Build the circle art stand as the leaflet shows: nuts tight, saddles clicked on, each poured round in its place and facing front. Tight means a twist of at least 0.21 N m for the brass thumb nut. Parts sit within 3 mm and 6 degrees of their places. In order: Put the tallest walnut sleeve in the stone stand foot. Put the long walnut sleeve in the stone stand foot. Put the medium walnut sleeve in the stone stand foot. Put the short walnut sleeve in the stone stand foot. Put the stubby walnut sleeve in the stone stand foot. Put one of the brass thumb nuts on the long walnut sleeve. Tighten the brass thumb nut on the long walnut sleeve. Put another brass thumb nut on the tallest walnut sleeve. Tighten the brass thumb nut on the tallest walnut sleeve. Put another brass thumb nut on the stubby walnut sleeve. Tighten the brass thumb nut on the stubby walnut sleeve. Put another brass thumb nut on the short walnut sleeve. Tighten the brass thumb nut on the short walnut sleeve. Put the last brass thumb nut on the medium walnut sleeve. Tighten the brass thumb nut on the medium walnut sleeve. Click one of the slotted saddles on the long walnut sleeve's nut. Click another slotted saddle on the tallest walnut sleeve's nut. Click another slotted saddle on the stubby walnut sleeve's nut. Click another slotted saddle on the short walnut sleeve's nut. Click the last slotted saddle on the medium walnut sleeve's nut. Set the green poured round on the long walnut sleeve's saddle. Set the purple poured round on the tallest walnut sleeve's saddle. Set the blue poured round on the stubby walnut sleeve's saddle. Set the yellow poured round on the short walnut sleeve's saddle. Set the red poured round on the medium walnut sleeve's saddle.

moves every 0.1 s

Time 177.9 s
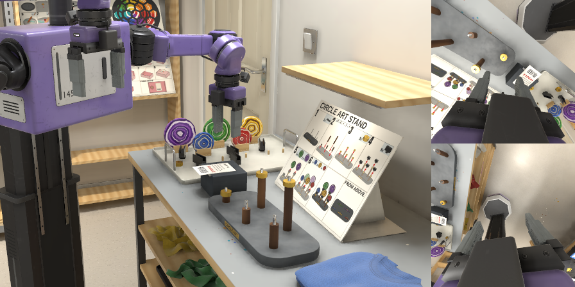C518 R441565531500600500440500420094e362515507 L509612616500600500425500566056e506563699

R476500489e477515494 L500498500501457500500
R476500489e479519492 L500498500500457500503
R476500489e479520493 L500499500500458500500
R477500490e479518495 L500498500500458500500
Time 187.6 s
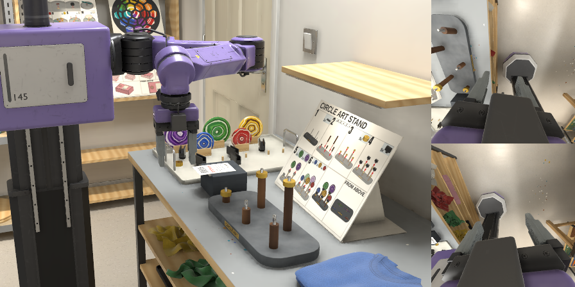C518 R357565515500600500407500464094e280533538 L480611548500600500403500478059e523559620

B555500500
B545500500
B533500501
B518500500
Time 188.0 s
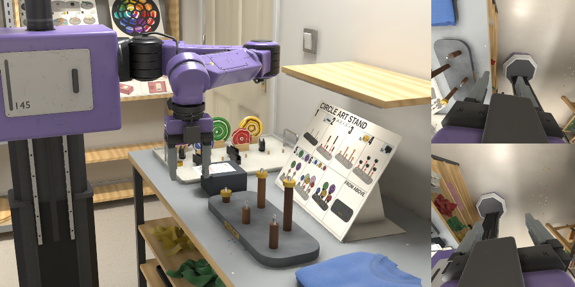C518 R364565496500600501407500464094e287533520 L487611529500600501403500477059e530559602

B506500503
B501500509
B501500520
R501500500 L501500500 B502500531
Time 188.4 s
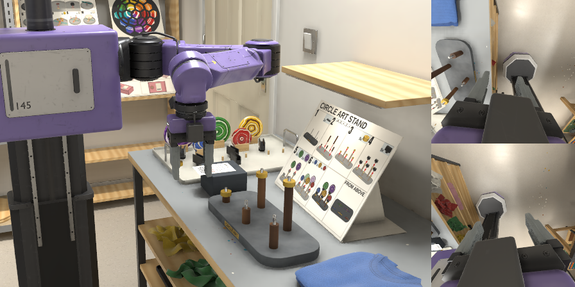C518 R366564495500600500408500462094e289533516 L489610531500600500403500475059e530559603

R503501497 B502500541
B503500550
L501500502 B503500559
R500499502 B504500567
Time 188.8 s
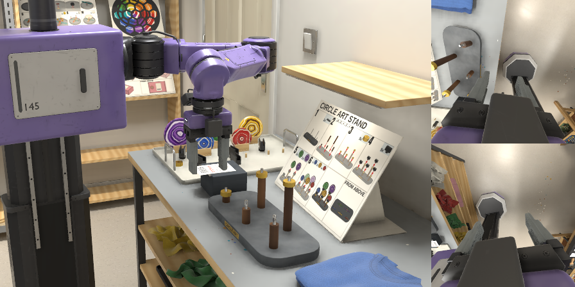C518 R382565491500600500414500450094e302533502 L498611542500600500407500462059e529559621

B505500573
B505500578
B505500582
R501500500 B505500585
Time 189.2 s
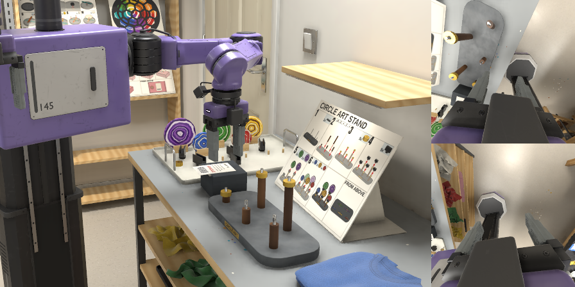C518 R406565489500600500426500432094e325533482 L508611565500600500418500443059e521559648

B506500586
B506500587
L500500501 B506500585
B505500583
